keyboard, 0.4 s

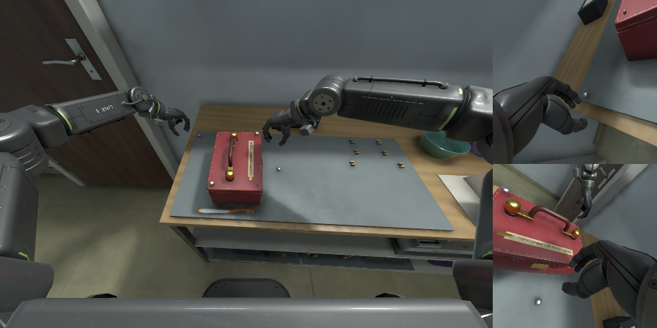R 90 388 395, 0 100 0, -84 0 54, 27, tips 13 19 105, 20 59 105, 5 59 105, -8 34 55, -18 33 50. L -252 468 528, 0 100 0, -64 0 -76, 27, tips 12 -20 104, 20 -59 106, 5 -59 105, -8 -34 55, -18 -33 50. Base. Head 0 52. Camera 1307, 0 79 61, 100 0 0

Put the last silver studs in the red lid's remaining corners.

R> a1 x1 B 11 46 -8.2
